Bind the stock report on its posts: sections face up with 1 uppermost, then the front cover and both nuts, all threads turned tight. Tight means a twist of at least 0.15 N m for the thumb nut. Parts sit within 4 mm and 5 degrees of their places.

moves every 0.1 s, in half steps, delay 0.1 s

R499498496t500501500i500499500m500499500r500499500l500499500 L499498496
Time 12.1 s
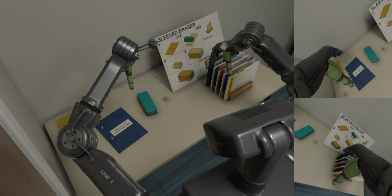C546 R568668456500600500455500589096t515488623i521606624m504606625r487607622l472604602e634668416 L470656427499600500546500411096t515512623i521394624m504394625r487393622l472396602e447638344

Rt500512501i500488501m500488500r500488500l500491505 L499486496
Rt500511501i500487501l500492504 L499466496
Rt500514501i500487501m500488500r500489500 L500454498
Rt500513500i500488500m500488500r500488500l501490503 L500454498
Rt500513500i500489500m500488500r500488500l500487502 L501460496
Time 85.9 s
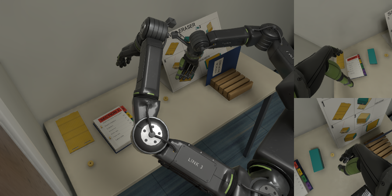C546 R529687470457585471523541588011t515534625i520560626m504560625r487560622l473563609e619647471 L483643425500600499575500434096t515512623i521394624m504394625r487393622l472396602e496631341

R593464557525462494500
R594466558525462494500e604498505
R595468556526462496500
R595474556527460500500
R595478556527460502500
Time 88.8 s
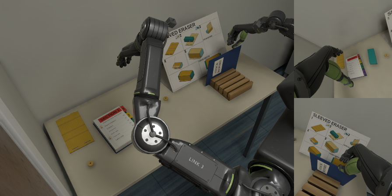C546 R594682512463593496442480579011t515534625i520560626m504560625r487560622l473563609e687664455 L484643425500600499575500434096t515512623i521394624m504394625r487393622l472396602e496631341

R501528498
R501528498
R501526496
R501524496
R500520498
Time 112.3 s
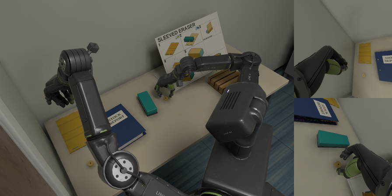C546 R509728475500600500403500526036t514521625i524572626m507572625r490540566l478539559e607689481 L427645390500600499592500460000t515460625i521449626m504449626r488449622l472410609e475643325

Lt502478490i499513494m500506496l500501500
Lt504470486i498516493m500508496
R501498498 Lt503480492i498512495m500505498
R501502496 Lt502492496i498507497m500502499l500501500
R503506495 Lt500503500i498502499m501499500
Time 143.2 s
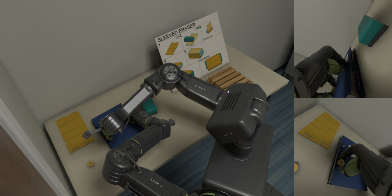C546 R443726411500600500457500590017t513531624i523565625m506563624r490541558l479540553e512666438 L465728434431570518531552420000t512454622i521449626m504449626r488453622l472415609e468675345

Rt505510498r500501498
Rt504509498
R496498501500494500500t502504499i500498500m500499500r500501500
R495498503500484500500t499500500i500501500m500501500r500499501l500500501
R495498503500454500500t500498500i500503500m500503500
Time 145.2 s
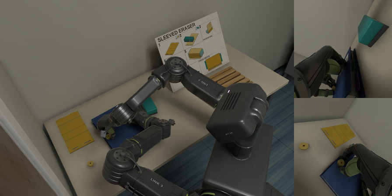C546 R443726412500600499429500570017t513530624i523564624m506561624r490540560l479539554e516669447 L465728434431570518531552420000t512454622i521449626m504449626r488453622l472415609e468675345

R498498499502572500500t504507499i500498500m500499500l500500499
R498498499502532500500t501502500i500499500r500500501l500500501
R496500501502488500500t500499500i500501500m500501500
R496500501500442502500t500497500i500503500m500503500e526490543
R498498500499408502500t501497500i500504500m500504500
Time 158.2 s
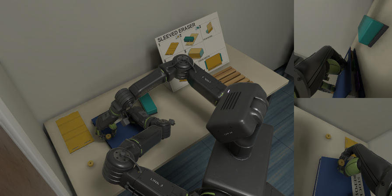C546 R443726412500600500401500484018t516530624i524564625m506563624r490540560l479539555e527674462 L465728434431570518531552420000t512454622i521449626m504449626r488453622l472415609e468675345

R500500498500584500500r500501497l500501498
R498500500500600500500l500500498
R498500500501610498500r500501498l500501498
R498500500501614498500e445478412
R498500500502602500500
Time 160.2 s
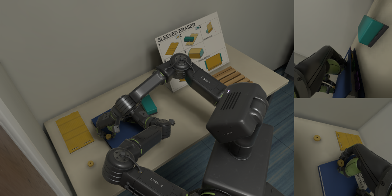C546 R443726412500600500400500497021t516529624i524565625m506565625r490540565l479539558e526671461 L465728434431570518531552420000t512454622i521449626m504449626r488453622l472415609e468675345

R496498501500452502500t501512497r500500497l501500497
R496498501500488500500r500500497l501501497
R498500500500532500500m500499500r500500497l501501498
R498500500500568498500t499511497l500501498e482484477
R498500500500594498500r500501497l500500498e467496464
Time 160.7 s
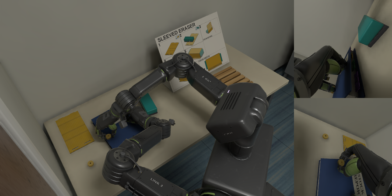C546 R443726412500600500400500501018t515531624i523564624m506563624r490541560l479540554e526671461 L465728434431570518531552420000t512454622i521449626m504449626r488453622l472415609e468675345

R498500500500608500500m500498499r500501497l500500498
R498500500502616500500l500501498
R498500500502612500500t502510497r500501498
R499500502502596500500
R500500502502566500500t502506499i500498500m500499500e470492441
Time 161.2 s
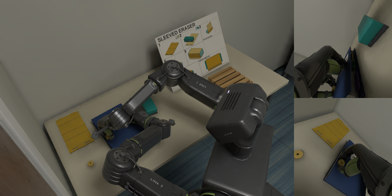C546 R443726412500600499443501582018t514530624i523564624m506563624r490542557l478541551e513669443 L465728434431570518531552420000t512454622i521449626m504449626r488453622l472415609e469675345

R500500502502524500500t501501500i500500501r500500501
R499500504502480500500t501498500i500502500m500502500
R499500504500434500500t500497500i500504500m500504500
R500500502500404500500 L501520498
R500500502500394502500t499499500i500501500
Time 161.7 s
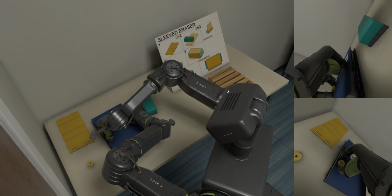C546 R442726412501600500421500561025t515527624i523567625m506567624r490542557l478541552e518668449 L465728434431570518531552420000t512454622i521449626m504449626r488453622l472415609e468675345

R500500502499394502500i500497501m500497501r500498509l501498508
R500500500498402500500i500497501
R500500500498412500500i500497500e532522540
R498500500499434502500t501506499i500499499m500500499r500500501
R498498500499462502500t501510498i500497499m500499499r500501498l500500498
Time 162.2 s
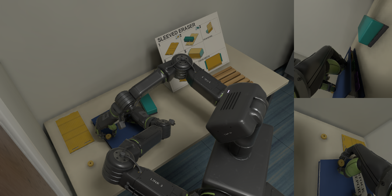C546 R442726412500600500402500481022t515527624i523564625m506564625r490540566l479539559e527674463 L465728434431570518531552420000t512454622i521449626m504449626r488453622l472415609e468675345

R500498500500506500500t501511498m500498499r500500497
R500500500500548500500t501511498i500497499m500497499r500500497
R500500498502578500500i499496499r500500497l501500497e477480470
R500500498501600498500t503510497i499495498m500497499r500500497 L500518498
R498500499502612500500i499495499r500500497
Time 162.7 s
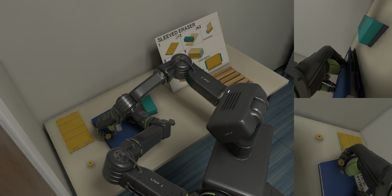C546 R443726412501600499404501527018t513530624i524564625m506563624r490540561l479539555e523671457 L465728434431570518531552420000t512454622i521449626m504449626r488453622l472415609e468675345

R498500500502616500500r500500497l500500498
R500500500502606501500t504511497l500500498
R500500500502586500500t504510498i499497499
R500500500502548500500t502504500i500499500m500499500
R498500500502506500500t500499500i500501500m500501500r500500501l500500501 L501520498
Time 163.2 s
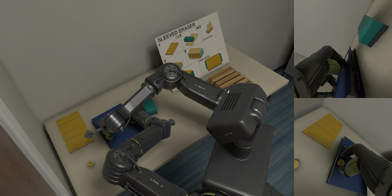C546 R443726412500600499453500588018t513530624i524563625m506562624r490540559l479539553e512669440 L465728434431570518531552420000t512454622i521449626m504449626r488453622l472415609e469675345

R499500502502460500500t500497500i500503500m500503500
R499500502500418500500t500496500i500504500m500504500
R500500502500396502500
R500500502499392502500t501502500i500500501m500500501r500500505l500500504
R500500502498398500500t501504500i500500501m500500501r500500506l500500505
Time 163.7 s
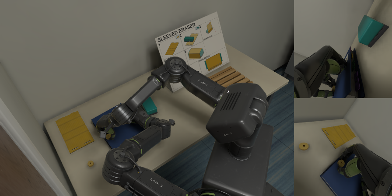C546 R442726412500600500407500536025t514526624i524567625m506566624r491540561l479539555e522670455 L465728434431570518531552420000t512454622i521449626m504449626r488453622l472415609e468675345

R498500500498406500500t502508499i499498500m500498500r500501504l500500503
R498500500500420502500t502512497i499495498m500495498r500501498l500501498e526522533
R498498500500446502500l501501497
Rt500511497i500496499
R498500500498522500500t499510497r499500497l501501498
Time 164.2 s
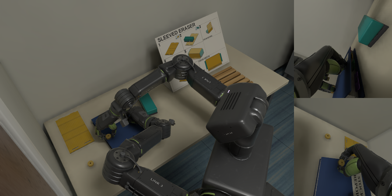C546 R443726412500600501403500477018t517530624i523564624m507563624r491541562l479540556e527675463 L465728434431570518531552420000t512454622i521449626m504449626r488453622l472415609e468675345

R498500500500562500500l500500498e488482482
R498500500502590500500r500500497l500500498e470490466
R498500500502606500500r500501497l500500498
R498500500502614500500t502510498l500501498
R499500502502614500500r500501498
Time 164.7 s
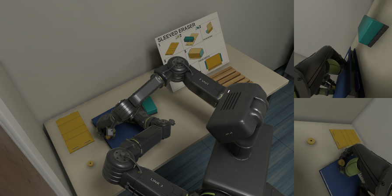C546 R443726412500600499416501554018t514531624i524564625m507563624r490541558l479541552e519671452 L465728434431570518531552420000t512454622i521449626m504449626r488453622l472415609e469675345

R500500502502598500500
R500500502502574500500t502507499i499498500m500498500r500501499l500500499
R500500502502532500500t501502500i500499500m500499500r499500500l500499500
R500500502502488500500t500499500i500501500m500501500r500500501l500500501
R499502504500442500500t500496500i500503500m500503500l500500501
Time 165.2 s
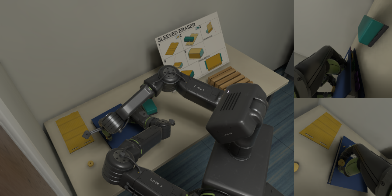C546 R443726412500600500449500586019t515530624i524564625m507564624r490542557l478541552e512671442 L465728434431570518531552420000t512454622i521449626m504449626r488453622l472415609e469675345

R499502504500408502500i500504500m500504500
R501500504500392502500i500503500
R500500502500390500500t499501500i500500501m500500501r500499508l501498507
R500500500500396500500t500506499i500498500m500498500
R500500500499404502500t501510498i500496499m499496499r500500504l501499503e536510541
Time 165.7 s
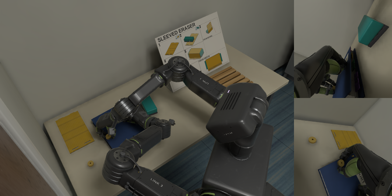C546 R443726412501600501401501510023t515528624i524567625m507566625r490540564l479539558e524674460 L465728434431570518531552420000t512454622i521449626m504449626r488453622l472415609e468675345

R498500500499428502500t501512497i499495499m499496499r500500497l500500498
R497498503499460502500r500500497l501500497 L500518498
R498498500499504502500r500500497l501501498
R498500500500546502500r500500497l501501498
R498500500502576500500t499510498i500496499m500498500l500500498
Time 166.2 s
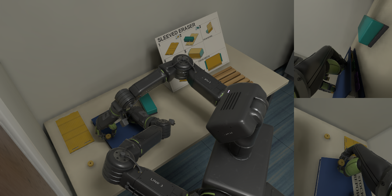C546 R443726412500600500400500492018t516531624i523565625m506564624r490541561l479540555e527673462 L465728434431570518531552420000t512454622i521449626m504449626r488453622l472415609e468675345

R498500500501594498500r500500497l500500498e466462450
R498502500502604500500m500497499l500500498
R499502502502612500500t503510497r499501498
R499502502502606500500t504509497l500501498
R500502502502590500500
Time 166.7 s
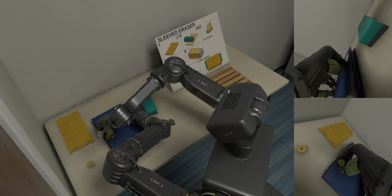C546 R443726412500600499428501569018t514531624i524564625m506564624r490541557l479540552e518667449 L465728434431570518531552420000t512454622i521449626m504449626r488453622l472415609e469675345

R500500502502560500500t504511497r500501499
R500500502502528500500l500501499
Rr500501499
Rr500501499
hold
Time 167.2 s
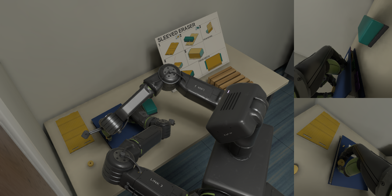C546 R443726412500600500457500590018t516531624i524564625m506563624r490542556l478542551e512667438 L465728434431570518531552420000t512454622i521449626m504449626r488453622l472415609e469675345

R499500502500496500500t501505499i499498500m500499500
R499502504500486500500t499500500i500499500m500500501r500499500
R497502505500460500500t500498500i500502500m500502500
R497502505500424500500t500496500i501505500m500505500
R499502504500400500500m500504500
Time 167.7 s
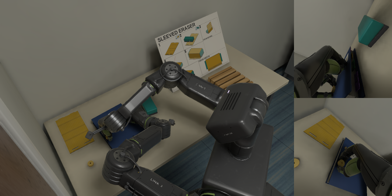C546 R442726412500600500432500573023t517527624i524565625m506565625r490542556l478542550e516667445 L465728434431570518531552420000t512454622i521449626m504449626r488453622l472415609e469675345

R501500504500390500500i500503500
R500500500498394500500t498503499i499500500r500499510l501497509
R500500498499402502500t499507499i499497500m500498500r500499509l501497508e541518552
R500500498499414502500t500511498i499495499m500496499r500500504l500499504
R498498500499440502500t500511498i500495499m500496499r500500497l500501498
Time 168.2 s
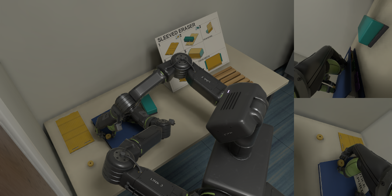C546 R442726412500600500401500489021t517529624i523565625m506565624r490541564l479539558e527672461 L465728434431570518531552420000t512454622i521449626m504449626r488453622l472415609e468675345

R496498501500470502500r500500497
R498500500500514500500m500498500r500500497l501501498
R498500500500552500500t498509498r500500497l501501498
R498500500500584500500t499510498i499496500m500498500l500501498e472492469
R498500500500604500500t501510497m500497499r500501497l500500498
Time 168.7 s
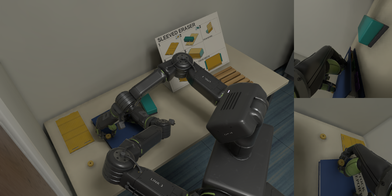C546 R443726412501600500400501502018t515531624i524565625m506563624r490541559l479541554e526671461 L465728434431570518531552420000t512454622i521449626m504449626r488453622l472415609e469675345

R498502500502614500500t503510497i499495499l500500498
R498502500504614499500i499496499l500501498
R500502502502600500500t504511497r499501499
R500502502502580500500t503509498i499498499
Rt501503500i500499500m500499500r500501500
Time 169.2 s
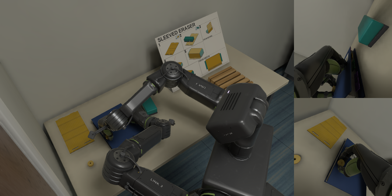C546 R443726412500600499444501583017t515530624i524563625m506562624r490542556l478542551e514669444 L465728434431570518531552420000t512454622i521449626m504449626r488453622l472415609e469675345

R499500502502498500500t500499500i500501500m500501500r501499501l500499501
R499502502500450500500t500497500i500503500m500503500 L501518498
R499502502500412500500t500496500i500504500m500505500
R501500504500396502500
R500500502499392502500t499500500i500498501m501498501r499499509l501498508
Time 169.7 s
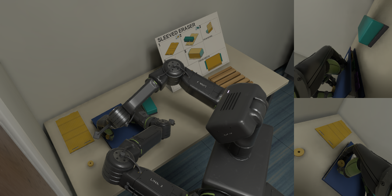C546 R442726412500600500414500551026t515526624i524567625m506567624r491541557l478541552e519669452 L465728434431570518531552420000t512454622i521449626m504449626r488453622l472415609e468675345

R500500500499398502500t500505499i500500501m501499500r499499508l501498507e545520561
R500500498500406502500t500509499i500498500m500497500r499500505l501499504e537512543
R499500496500422502500t501513497i500496498m500496498r500500497l500501498
R498498500498452500500m500496499r500500497l501500497
R497500503498488500500r500500497l501500497
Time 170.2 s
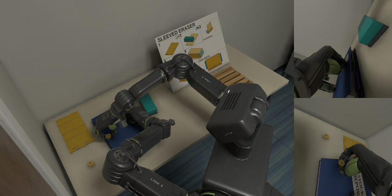C546 R442726412500600500402500478018t517530624i524564624m506563624r490540562l479539556e527674463 L465728434431570518531552420000t512454622i521449626m504449626r488453622l472415609e468675345

R498500500500530500500i499497500r500500497l501501498
R500500500500568500500l500500498e483484479
R498500500500594500500r500501497l500500498e469488464
R498500500502608500500t501510498i499496499m500497499r500501497l500500498
R499500502502614500500t503510498i499494498l500501498
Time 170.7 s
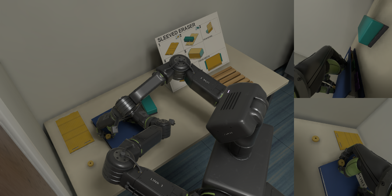C546 R442726412500600499408501539019t513530623i525566626m507563624r490541558l479540553e521671455 L465728434431570518531552420000t512454622i521449626m504449626r488453622l472415609e469675345

R501500504502612500500t505510498i498495498r500501498 L499520496
R501500506504594499500 Li499508497
R504500509503566497500t503506499i498497499m500496499
R506500509502524500500t496500500i501502501m500498500r500500501
R503502505502480500500t493497500i502505501m500501500
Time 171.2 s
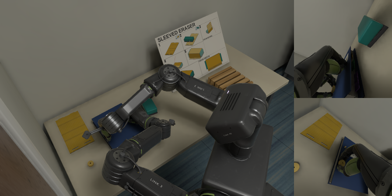C546 R442726412499600500453500588018t518531624i524563625m507565625r490542557l479540552e512669440 L465728434431570518531552420000t512454622i521449626m504449627r488453622l472415609e469675345

R503502505500434500500t494495500i502507501m500504500
R501502506500404498500
R501502504500392500500m500502500
R500502498498392500500t502503500i498500500r500499509l500499508
R499500496498400500500t503507499i498497500m499497500r500499508l500499507
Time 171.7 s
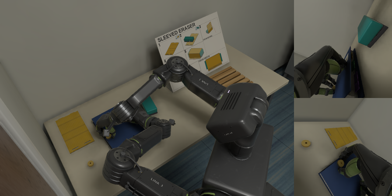C546 R442726413501600500403501526027t513527624i526569625m507568625r490541559l479540553e523672457 L465728434431570518531552420000t512454622i521449626m504449627r488453622l472415609e469675345

R498500499500408502500t502511498i497494499m499496499r500500503l500500503e532522540
R498500500499432502500t501512497i499494499m500495499r500500497l501501498
R497500503499462502500m500497499r500500497
R496500501500504502500i500496499r500500497l501501498
R496500501500546502500r500500497l500500498
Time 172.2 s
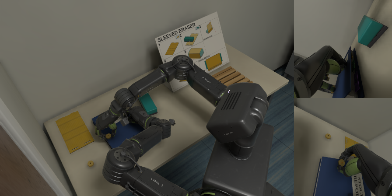C546 R443726412500600500402500478018t518530624i524564625m506564624r490540562l479540556e527676463 L465728434431570518531552420000t512454622i521449626m504449627r488453622l472415609e469675345

R498500500500578500500l500500498e477484472
R498500500500598500500i499497499m500498499r500501497l500500498
R498500500502610500500t501510497i499496499m500497499l500501498
R498500500502616500500t503510497l500501498
R498500500502604500500t504510498r499501498
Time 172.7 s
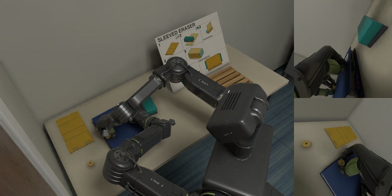C546 R443726412500600499424501565018t514531624i524563625m506564624r491541557l479541552e517670449 L465728434431570518531552420000t512454622i521449626m504449627r488453622l472415609e469675345

R498500500502584500500
R499500502502552500500
R500500502502522500500t505511497m500498500r500501499
hold
Rt507511497
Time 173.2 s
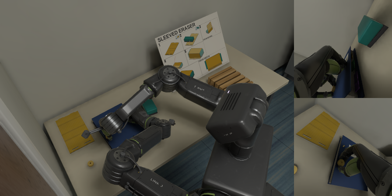C546 R443726412499600500457500590018t513531624i524564625m506564624r490542556l478541551e511670439 L465728434431570518531552420000t512454622i521449626m504449627r488453622l472415609e469675345

Rt505510497
R497502503500480500500t502504499i499498500m500499500
R495502505500450500500t499500500i500501500m500501500
R495502505500420500500t498498500i500503500m500503500
R497502505500398500500t498497500i501505500m500505500
